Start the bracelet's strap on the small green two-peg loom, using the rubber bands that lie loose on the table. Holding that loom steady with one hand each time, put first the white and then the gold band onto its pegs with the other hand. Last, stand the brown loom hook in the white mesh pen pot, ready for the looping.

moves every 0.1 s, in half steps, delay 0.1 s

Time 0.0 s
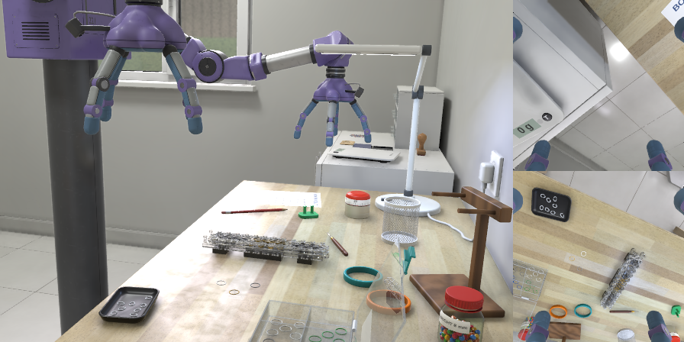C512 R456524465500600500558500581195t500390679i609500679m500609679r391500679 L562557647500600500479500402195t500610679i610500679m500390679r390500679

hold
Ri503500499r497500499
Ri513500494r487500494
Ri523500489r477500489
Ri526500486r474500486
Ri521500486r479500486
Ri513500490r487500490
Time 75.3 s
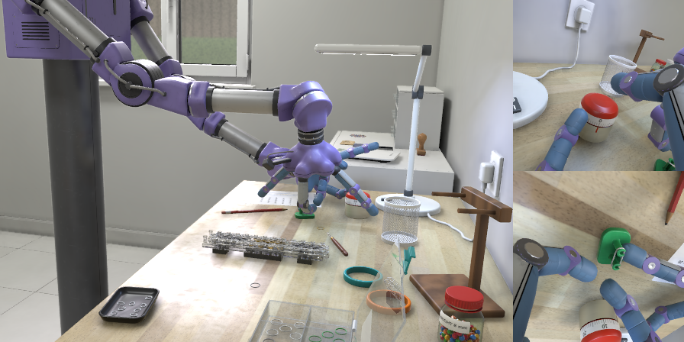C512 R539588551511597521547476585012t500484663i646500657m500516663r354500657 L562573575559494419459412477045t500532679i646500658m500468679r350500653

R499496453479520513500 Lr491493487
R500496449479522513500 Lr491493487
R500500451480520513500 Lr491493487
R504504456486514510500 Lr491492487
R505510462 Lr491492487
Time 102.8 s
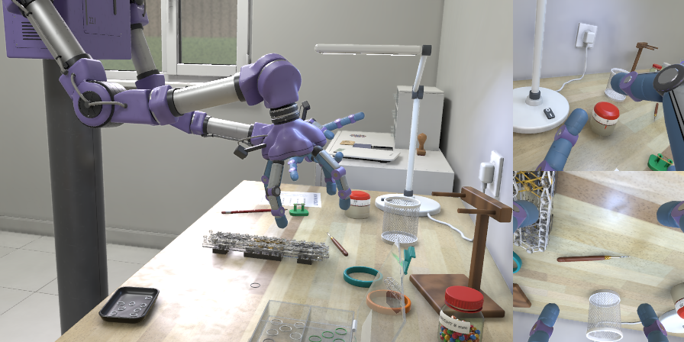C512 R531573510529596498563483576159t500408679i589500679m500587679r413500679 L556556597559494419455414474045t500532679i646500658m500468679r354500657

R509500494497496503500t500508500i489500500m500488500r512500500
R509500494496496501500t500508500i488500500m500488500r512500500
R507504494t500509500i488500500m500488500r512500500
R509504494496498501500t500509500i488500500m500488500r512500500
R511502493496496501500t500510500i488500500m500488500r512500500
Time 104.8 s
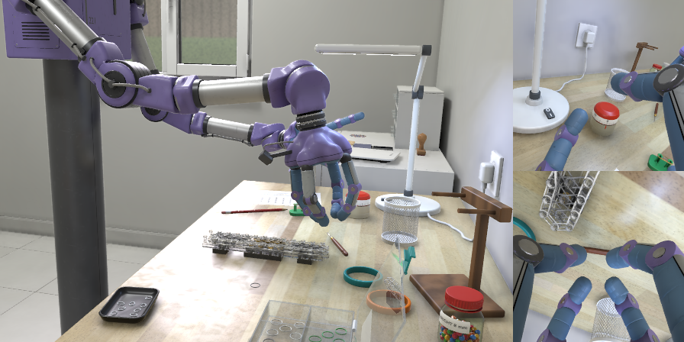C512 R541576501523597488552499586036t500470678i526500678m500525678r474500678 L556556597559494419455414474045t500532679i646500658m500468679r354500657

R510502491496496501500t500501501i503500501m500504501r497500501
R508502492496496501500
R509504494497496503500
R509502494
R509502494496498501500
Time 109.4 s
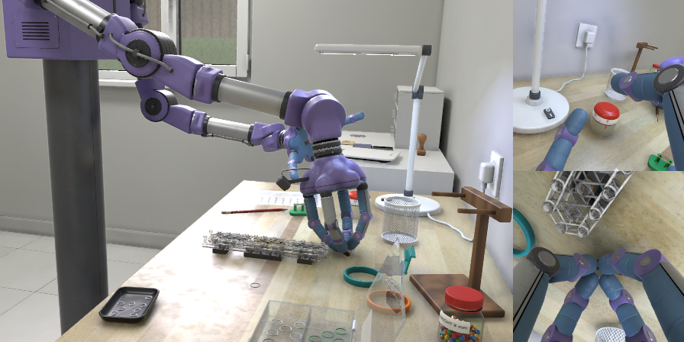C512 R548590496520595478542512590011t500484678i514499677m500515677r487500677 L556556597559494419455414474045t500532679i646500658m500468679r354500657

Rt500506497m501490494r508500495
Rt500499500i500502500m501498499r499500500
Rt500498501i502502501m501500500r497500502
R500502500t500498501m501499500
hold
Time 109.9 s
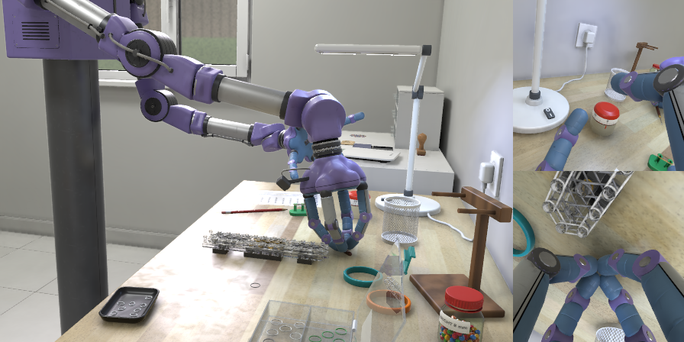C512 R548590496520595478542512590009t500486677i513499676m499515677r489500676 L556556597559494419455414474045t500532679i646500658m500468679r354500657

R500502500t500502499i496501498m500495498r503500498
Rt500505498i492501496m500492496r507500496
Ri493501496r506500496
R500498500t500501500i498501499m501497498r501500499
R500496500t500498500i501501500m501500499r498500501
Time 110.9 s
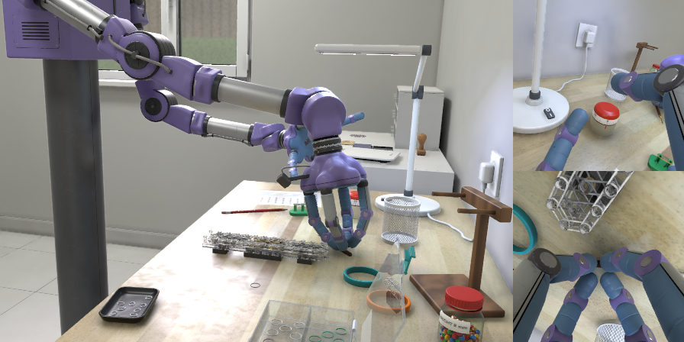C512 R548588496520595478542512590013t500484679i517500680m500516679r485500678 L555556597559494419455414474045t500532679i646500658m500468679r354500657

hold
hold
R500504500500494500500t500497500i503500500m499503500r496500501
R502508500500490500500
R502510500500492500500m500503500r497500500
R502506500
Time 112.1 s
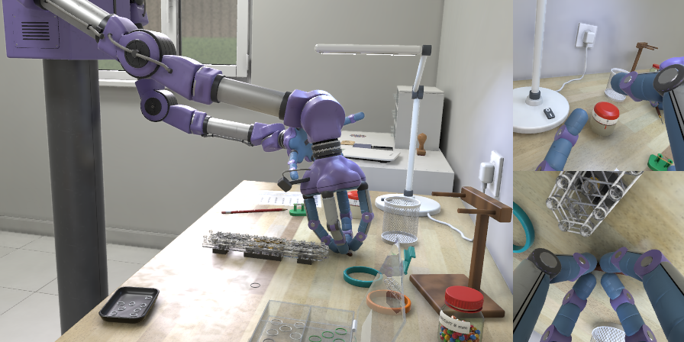C512 R548590496521595479538512592013t500484679i515500679m500517680r483500679 L555556597559494419455414474045t500532679i646500658m500468679r354500657

Ri495501500m500494499r505500500
Rt500505500i495501500m501494499r505500500
Rt500506499i493501499m501493499r506500499
Rt500504498i495501498
Rt500507496i491501495m501491495r508500495
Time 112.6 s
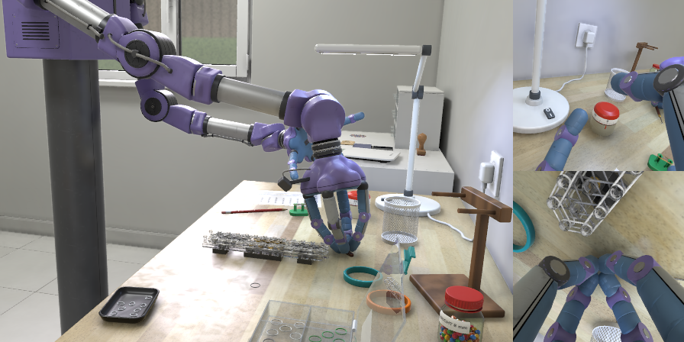C512 R549589496521595479538512592005t500489681i512499681m499514681r488500680 L555556597559494419455414474045t500532679i646500658m500468679r354500657

Ri491501495m501490494r509500495
Rt500507497m501491495r508500496
hold
Rt500506497i492501496
R499500502
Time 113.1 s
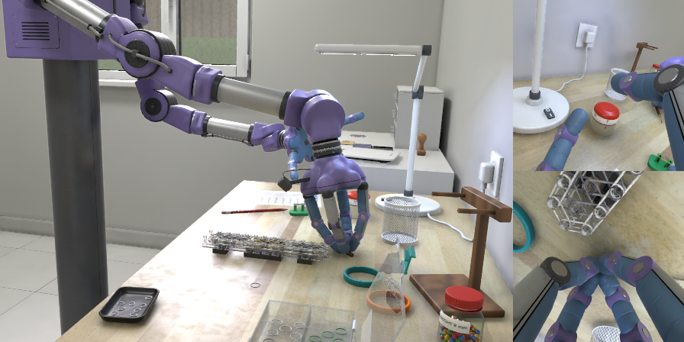C512 R549590496521595479538512592003t500490680i512499680m499513681r488500680 L555556597559494419455414474045t500532679i646500658m500468679r354500657

R497498505i492502496
R494496508
R490494511t500505497i493501496
R492496508i493501496m501492496r507500496
hold
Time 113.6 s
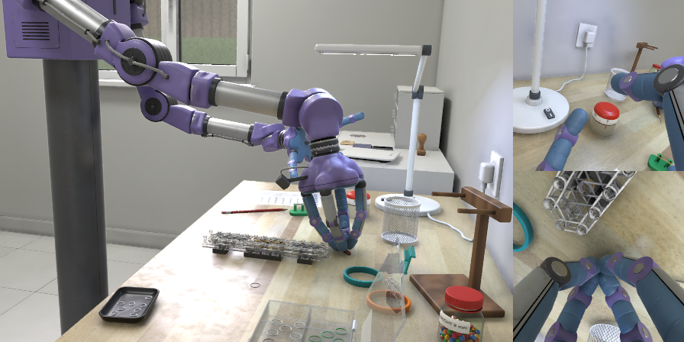C512 R547589498521595479538512592003t500490680i512501681m499512681r489501680 L556556597559494419455414474045t500532679i646500658m500468679r354500657

hold
hold
Rr506501496
Rt500504497
R496500507500498500500m502492496
R484500520500492500500
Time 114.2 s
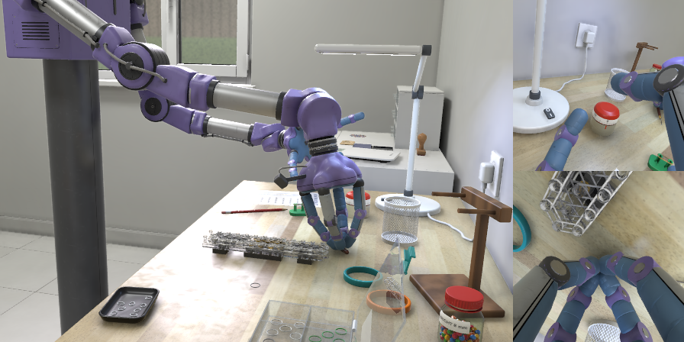C512 R547589498521595479538512592003t500490679i512501680m499512681r488501679 L556556597559494419455414474045t500532679i646500658m500468679r354500657

R473502531500486500500r506501497
R464502537500484500500i493502496
R462500540500484500500
R463500542500482500500
R468500537500484502500i493502496
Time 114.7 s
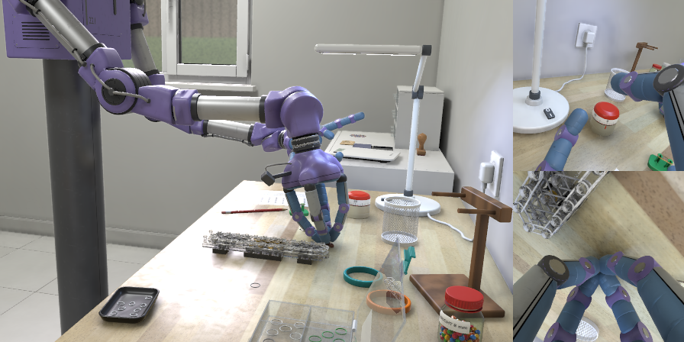C512 R539588507524595481526512596003t500490679i512501680m500512681r488501679 L556556597559494419455414474045t500532679i646500658m500468679r354500657

R474502529500488502500
R484502518500492500500
R492506508
R500506502t500502498i495502497m502494496r504501498
Rt500496499i502502498m502500497r498501499
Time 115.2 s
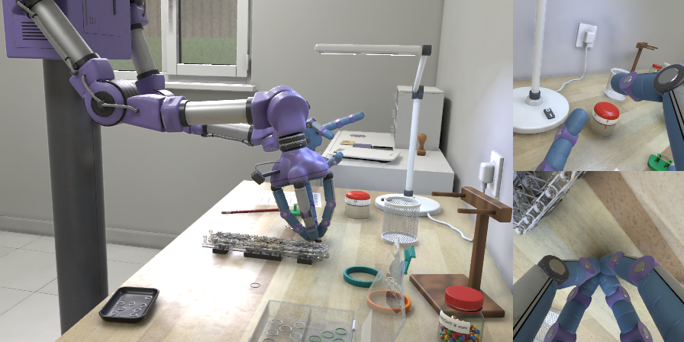C512 R534589512525595483518513598003t500490679i512501680m500512681r488501679 L556556597559494419455414474045t500532679i646500658m500468679r354500657

R500502500500500502500t500488500i509502499m502507498r491501499
R500502500503500503500t500487500i511502499m501509499r489501500
R503500497506502509500t500492500i509500500m500509500
R507500494512504516500t500498500i504499501m500505501r496500501
R508500492515504521500m500501500
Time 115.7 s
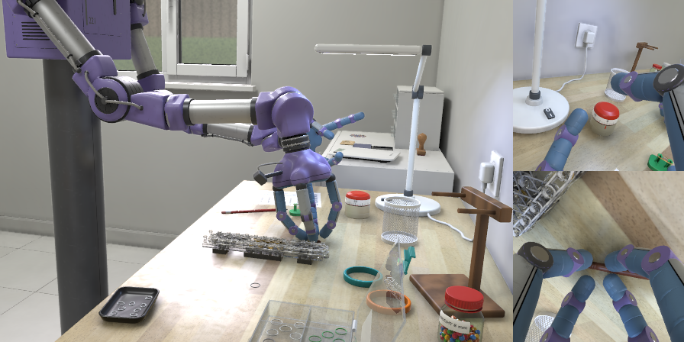C512 R534590512521597486518510598025t500477679i522502678m501521679r478502679 L555556597559494419455414474045t500532679i646500658m500468679r354500657

R510502489516504523500t500501500i500499501r500499500
R508502492515504521500i499498500r501499500
R507502494512504518500t500501500i499498500m499499500
R505502495510502514500
R501500498506502509500t500501500i499500500r501499500
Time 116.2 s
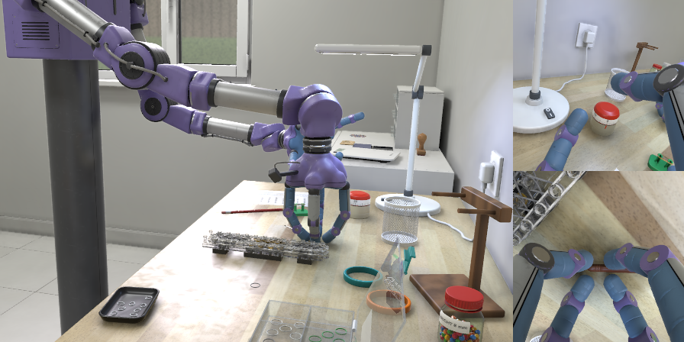C512 R536590511502600498521501598024t500478679i522500679m500521679r478501679 L555556597559494419455414474045t500532679i646500658m500468679r354500657

R500500498
hold
hold
hold
R497500505
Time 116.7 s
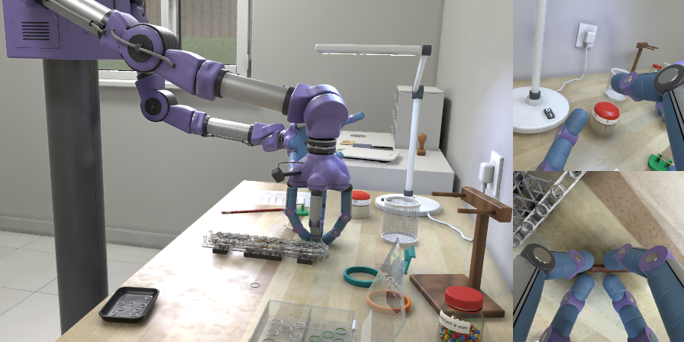C512 R536590510500600500521500598023t500479679i521500679m500521679r479500679 L556556597559494419455414474045t500532679i646500658m500468679r354500657

R496502507
R496504507
hold
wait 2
Rt500504500i495500500m500495500r506501500
hold
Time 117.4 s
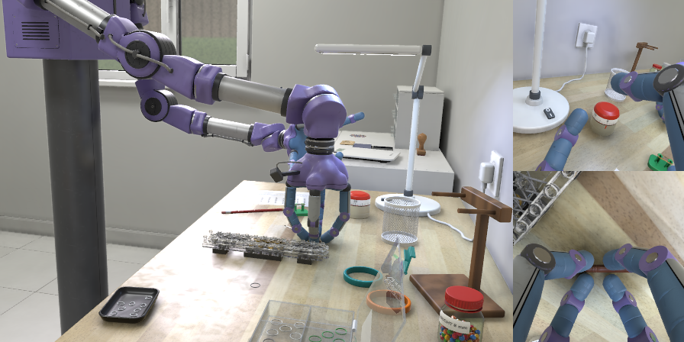C512 R535591512500600500521500598023t500479679i521500679m500521679r479499679 L556556597559494419455414474045t500532679i646500658m500468679r354500657

Rt500505500i494500500m500495500r506500500
Rt500505500i494500499m500495499r506500499
Rt500505500i494500499m500495500r506500499
Rt500500499i499500499m500495500r501500499
Rt500503498i493500496m500495497r506500496
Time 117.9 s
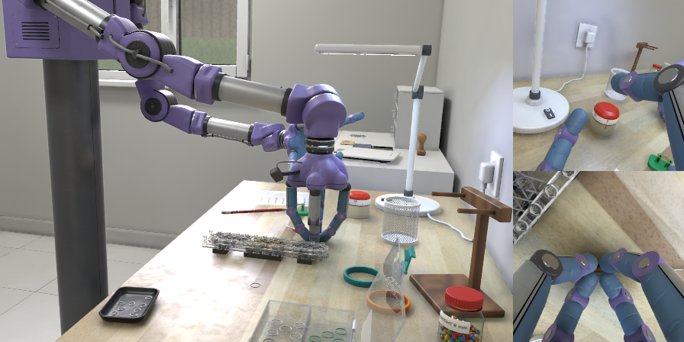C512 R535590512500600500521500598011t500485679i515500680m500515679r486500680 L555556597559494419455414474045t500532679i646500658m500468679r354500657

Rt500505497i491500495m500493495r509500495
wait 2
Rt500505497i491501495m500493496r509500495
Rt500506497i490501495m500492496r510500495
Ri489501494m500491495r511500494
Rt500507496i489500493m500490494r512499493
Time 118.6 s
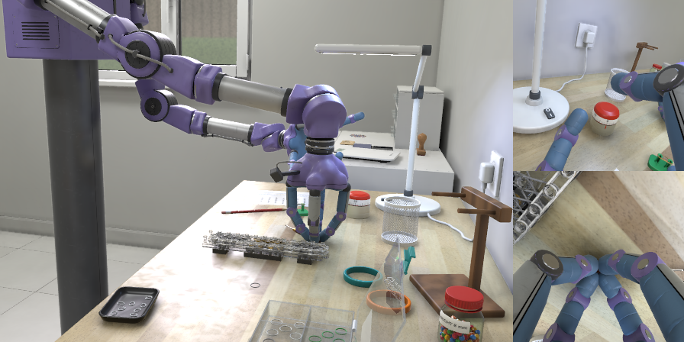C512 R535591512500600500521500598006t500487678i512500678m499513678r488501678 L555556597559494419455414474045t500532679i646500658m500468679r354500657

R500500498t500508496i487500493m501489494r513499493
R500496498i487501493m501487493r514499492
R500490500t500508495i486501492m500487492
R500484500t500508495r515500492
R500480500
R500474500
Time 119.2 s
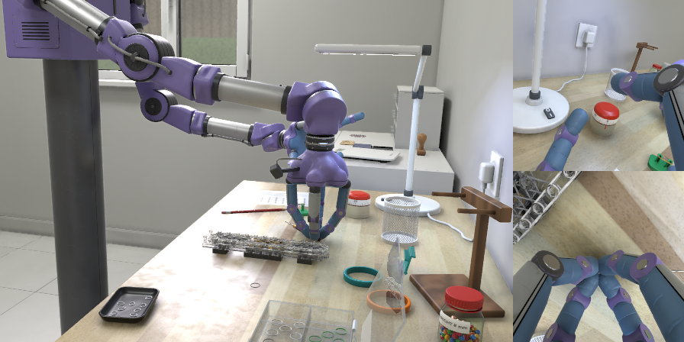C512 R535588512500600500521500598005t500488677i512499678m499512678r489500678 L556556597559494419455414474045t500532679i646500658m500468679r354500657

R500476500
Rm501487492
hold
R500500500
hold
R500498500500500498500
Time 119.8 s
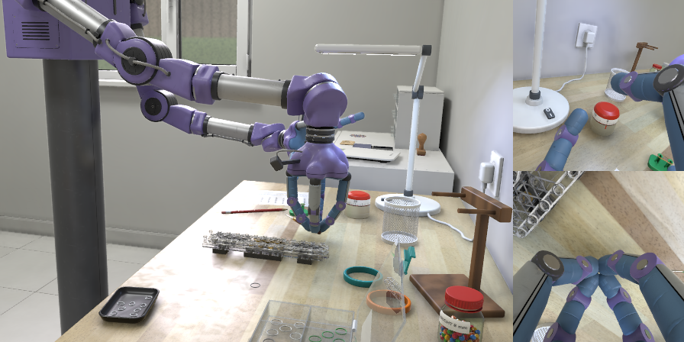C512 R535585511500600500521500598005t500488677i512499678m499512678r489501679 L556556597559494419455414474045t500532679i646500658m500468679r354500657

R499490496500500492500
R494482493498498484500r515499491
R493476489494498477500
R494472491491498471500
R499466494489496470500
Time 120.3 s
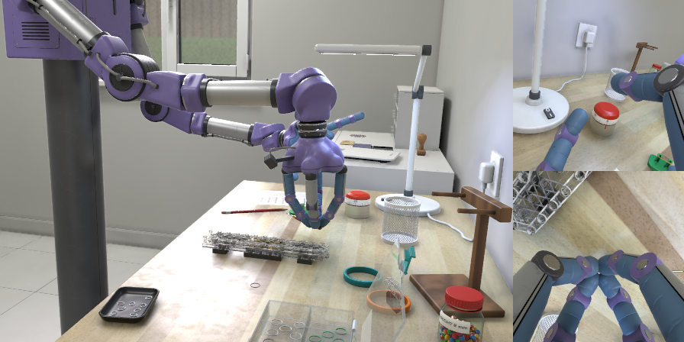C512 R535581510510599498521500598005t500488677i512499678m499512678r489500679 L556556597559494419455414474045t500532679i646500658m500468679r354500657

R501464496487496470500
R506466501483494471500
R509468504479494474500r514500491
R514470507478492476500
R516470508476490477500
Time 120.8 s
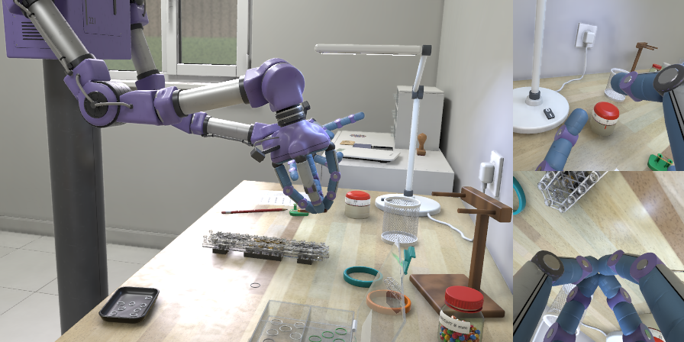C512 R536572509536592486517508598005t500488677i512499678m499512678r489501679 L555556597559494419455414474045t500532679i646500658m500468679r354500657

R516472508474490479500
R517472512474490479500
R515472511474488479500
R513472511475486481500
R514472509475486481500
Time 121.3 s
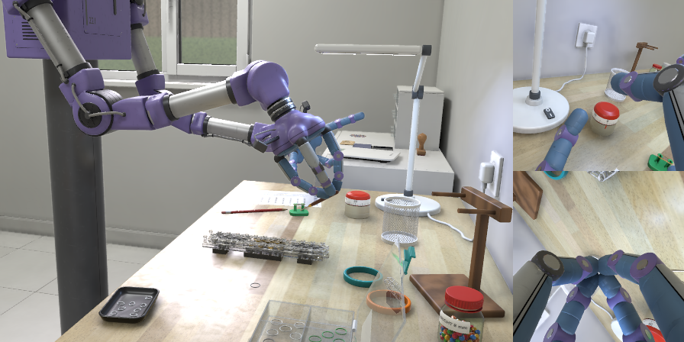C512 R541564511554579472511527596005t500488677i512499678m499512678r489501678 L556556597559494419455414474045t500532679i646500658m500468679r354500657

R517472510475486481500
R516470508476486479500
R518470508476486479500
R526468506478488476500
R534470506478490476500
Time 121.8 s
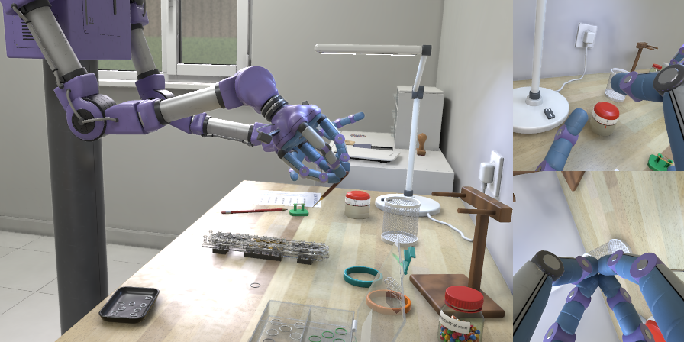C512 R546555513571561464505546589005t500488677i512499678m499512678r489501678 L556556597559494419455414474045t500532679i646500658m500468679r354500657

R543468508477492475500
R552466510477492475500
R562462510479494472500
R572460509479498472500
R576464517480500478500
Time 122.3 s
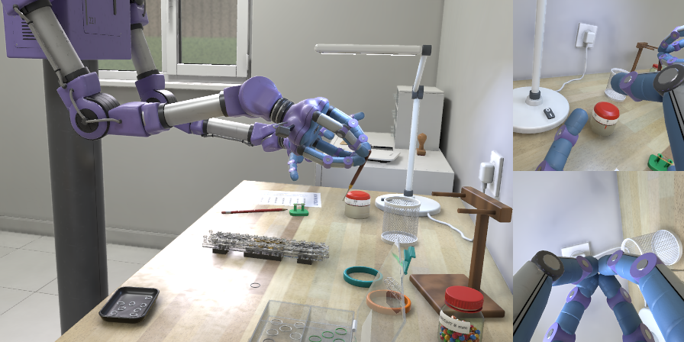C512 R559545515584536460511561578005t500488677i512499678m499512678r489501678 L555556597559494419455414474045t500532679i646500658m500468679r354500657

R578466525481500482500
R564478518484500483500
R541494507488500484500
R520508497492500485500
R509518496495500487500
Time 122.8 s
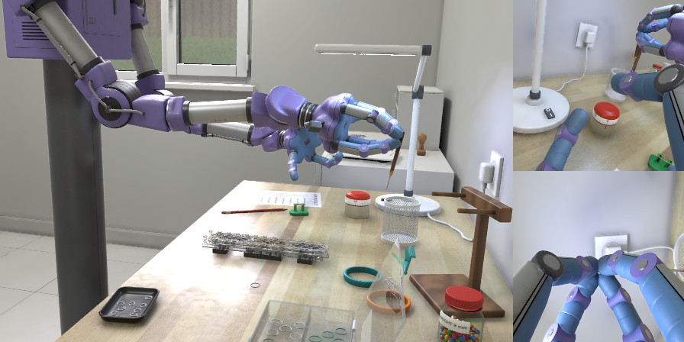C512 R576538518589515456522570568005t500488677i512499678m499512678r489501678 L556556597559494419455414474045t500532679i646500658m500468679r354500657

R501534498495500489500 L500500500
R496546501496500491500
R491552504496500491500
R489554505496500491500
R487556505496500493500
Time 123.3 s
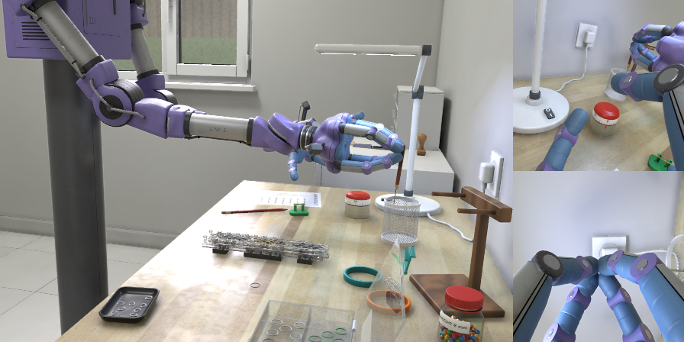C512 R576547518589505456529570565005t500488677i512499678m499512678r489501678 L556556597559494419455414474045t500532679i646500658m500468679r354500657

R487556505496500493500
R487550505496500491500
R489544507496500493500
R491534506497500495500
R495524503
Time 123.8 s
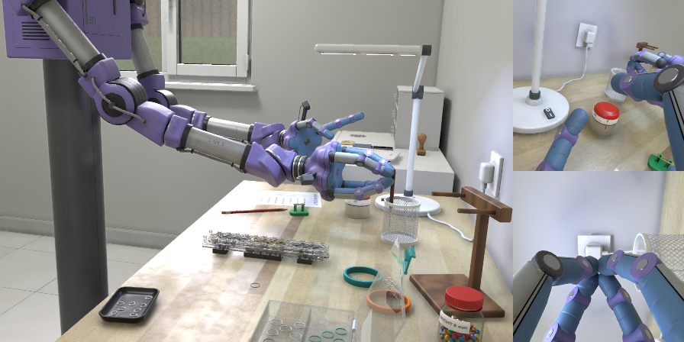C512 R573561520590497456534571562005t500488677i512499678m499512678r489501678 L555556597559494419455414474045t500532679i646500658m500468679r354500657

R496518501500500498500
R496512501
R498506500
hold
hold
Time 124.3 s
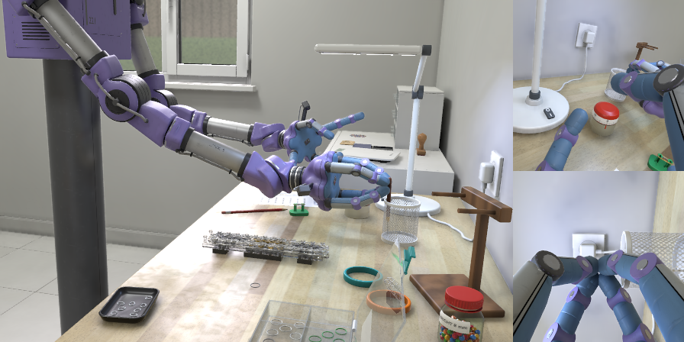C512 R572565521589495456535571562005t500488677i512499678m499512678r489501678 L555556597559494419455414474045t500532679i646500658m500468679r354500657

hold
Rt500503498i493501495m501493495r507499494
Rt500493500i505501499m501505499r495499498
Rt500488501i513501501m501512501r487499501
Rt500487502i514501502m501514502r486499502
hold
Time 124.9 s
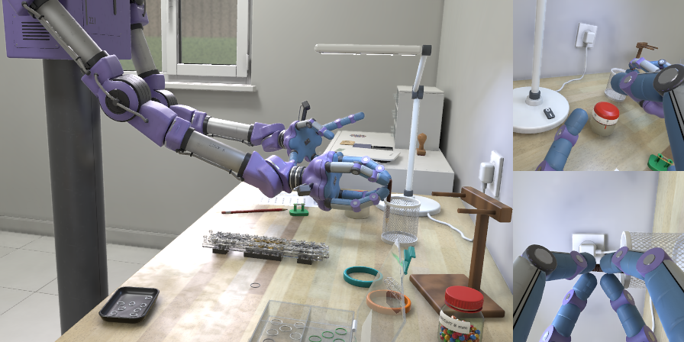C512 R572565521589495456535571562021t500479678i519500678m500519678r481500678 L555556597559494419455414474045t500532679i646500658m500468679r354500657

Ri504500501m500504501r496500501
Ri501500500
hold
hold
R499498502
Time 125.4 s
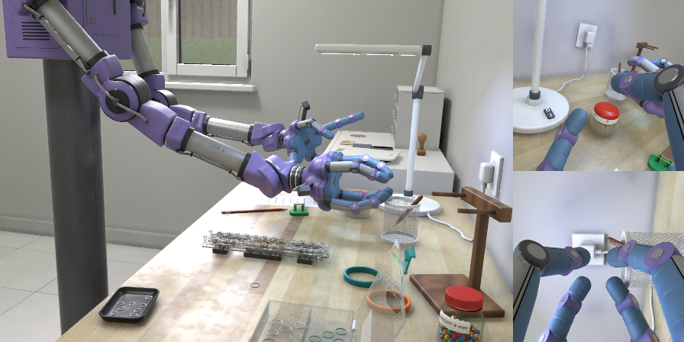C512 R572565521589495456535571562033t500474679i526500679m500526679r474500679 L555556597559494419455414474045t500532679i646500658m500468679r354500657

R495494503
R491492504
R478486509
R467476516
R461470520503500505500
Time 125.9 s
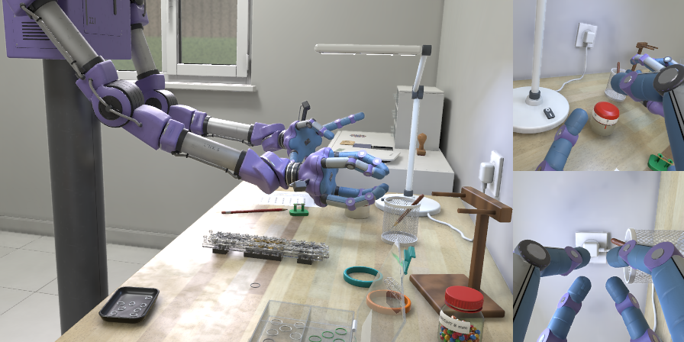C512 R569562522589495456535571562033t500474679i526500679m500526679r474500679 L556556597559494419455414474045t500532679i646500658m500468679r354500657

R467470516504500509500
R482480510
hold
hold
hold
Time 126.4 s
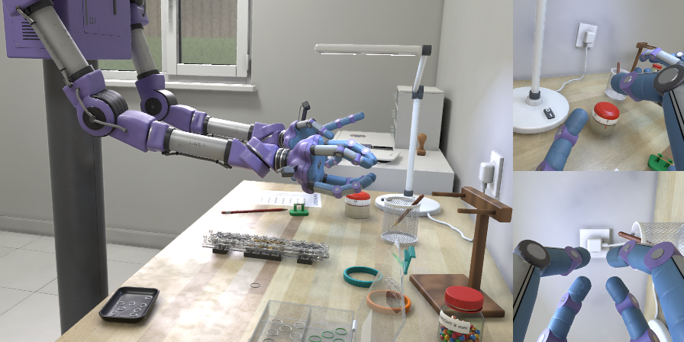C512 R563558525590500456531571563033t500474679i526500679m500526679r474500679 L556556597559494419455414474045t500532679i646500658m500468679r354500657

hold
hold
hold
hold
hold
